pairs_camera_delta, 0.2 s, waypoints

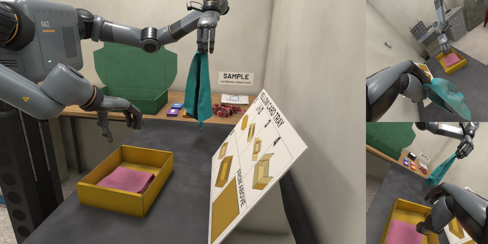R -180 24 721, 14 84 52, 62 -48 62, 62, tips 17 8 124, 27 86 125, 6 86 125, -16 87 121. L 73 -261 893, -1 94 34, 19 -34 92, 0, tips 17 -43 122, 24 -57 124, 6 -55 123, -13 -52 121. Base. Camera 444, 1 -93 -35

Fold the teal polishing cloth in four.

R: position x=+0 y=+0 z=+0 thumb thumb_x=+0 thumb_y=+1 thumb_z=+0 index index_x=+0 index_y=-1 index_z=+0 middle middle_x=+0 middle_y=+0 middle_z=+0 ring ring_x=+0 ring_y=+0 ring_z=+0 | L: position x=+0 y=+0 z=+0 thumb thumb_x=+2 thumb_y=-13 thumb_z=-5 index index_x=-1 index_y=+10 index_z=-3 middle middle_x=+0 middle_y=+2 middle_z=-1 ring ring_x=+0 ring_y=+0 ring_z=+0 | base forward=+0 left=+0 turn_left=+0.0
